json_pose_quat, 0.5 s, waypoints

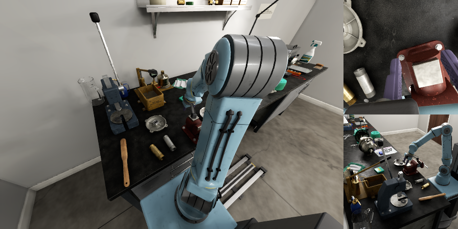R 418 -201 1054, 35 -4 -94, -11 -99 0, 52. Camera 11 142 1506, 62 -38 -69, -52 -85 0
{"arm": {"position": [0.418, -0.201, 1.054], "rotation": [0.011, 0.982, -0.052, 0.179], "gripper": 0.052}}

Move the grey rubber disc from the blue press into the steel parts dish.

{"arm": {"position": [0.482, -0.013, 1.057], "rotation": [0.004, 0.984, -0.006, 0.176]}}
